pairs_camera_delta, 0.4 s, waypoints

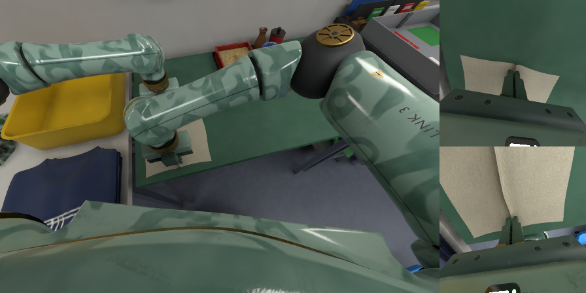R -130 42 453, -2 43 90, 97 -22 12, 2. L -179 -125 535, 0 44 90, 96 -24 12, 2. Base. Head 6 64. Camera 440, 0 -44 -90

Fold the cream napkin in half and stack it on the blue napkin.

R: position x=+0 y=-8 z=-16 rotation rx=-0.1 ry=+0.1 rz=-0.1 grip=-1 | L: position x=+0 y=-8 z=-15 rotation rx=-0.2 ry=+0.0 rz=+0.0 grip=-1 | base forward=+0 left=+0 turn_left=+0.0 | head pan=+0.0 tilt=-0.1
